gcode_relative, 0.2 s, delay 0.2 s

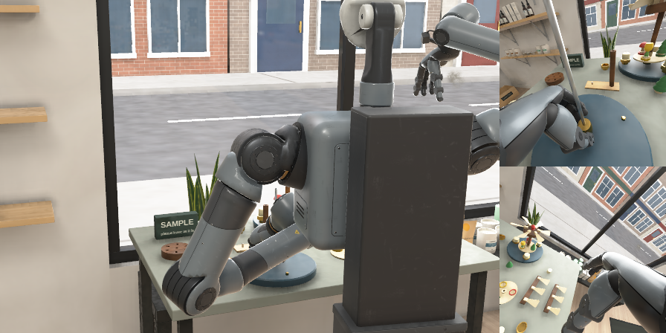R 491 -323 454, 0 0 -100, 100 0 0, 96, tips 17 -13 122, 29 106 123, 6 107 125, -18 107 121. L 431 112 44, 31 -30 -90, -70 -72 1, 33, tips 17 -22 124, 26 -72 125, 6 -72 125, -13 -40 66. Base. Camera -1096 447 670, 96 -17 -24, -17 -98 1

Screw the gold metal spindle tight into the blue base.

T2 G91 G1 X-0.9 Y-0.7 Z0.0 A0.0 B0.1 C9.4 S33.8
